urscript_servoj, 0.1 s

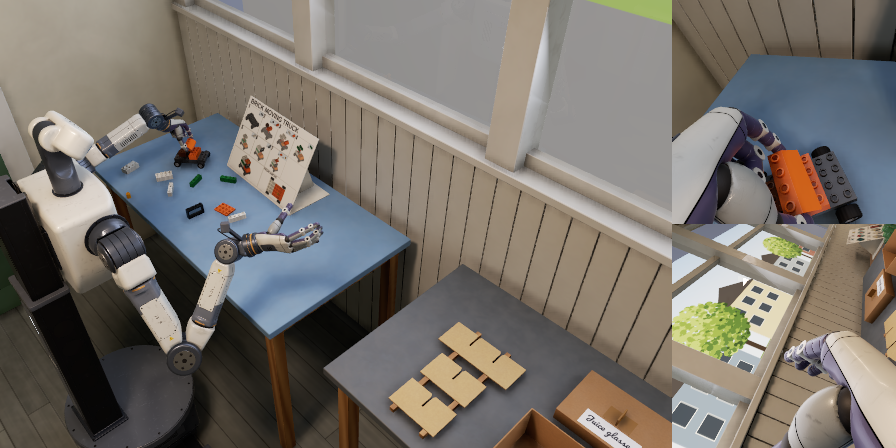R joints 1 28 22 137 -26 -53 140, 481 -470 367, 93 -2 36, -2 -100 1, 96, tips 15 -12 123, 21 106 124, 4 106 125, -13 107 122, -28 104 102. L joints 36 50 -17 88 37 -75 59, 645 456 96, 22 -26 -94, -74 -68 1, 39, tips 15 -10 125, 15 -83 126, 7 -45 63, -10 -42 56, -22 -41 51. Torso joints 578. Base. Camera -289 -1476 1410, 51 57 -65, 74 -67 -2
servoj([0.0240, 0.4829, 0.3772, 2.3916, -0.4605, -0.9178, 2.4514]) # right
rq_move(0) # right
set_thumb([0.015, -0.012, 0.123]) # right
set_index([0.021, 0.106, 0.124]) # right
set_middle([0.004, 0.106, 0.125]) # right
set_ring([-0.013, 0.107, 0.122]) # right
set_little([-0.028, 0.104, 0.102]) # right
servoj([0.6262, 0.8788, -0.2973, 1.5424, 0.6439, -1.3080, 1.0225]) # left
rq_move(151) # left
set_thumb([0.015, -0.010, 0.125]) # left
set_index([0.015, -0.083, 0.126]) # left
set_middle([0.007, -0.045, 0.063]) # left
set_ring([-0.010, -0.042, 0.056]) # left
set_little([-0.022, -0.041, 0.051]) # left
set_torso([0.578])
set_base([0.000, 0.000, 0.0000])

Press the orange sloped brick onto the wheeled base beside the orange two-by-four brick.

servoj([0.0220, 0.4836, 0.3789, 2.3931, -0.4586, -0.9166, 2.4515]) # right
servoj([0.7119, 0.7903, -0.3578, 1.4426, 0.6025, -1.2830, 0.9817]) # left
rq_move(191) # left
set_thumb([0.016, -0.025, 0.123]) # left
set_index([0.016, -0.069, 0.125]) # left
set_little([-0.021, -0.041, 0.052]) # left
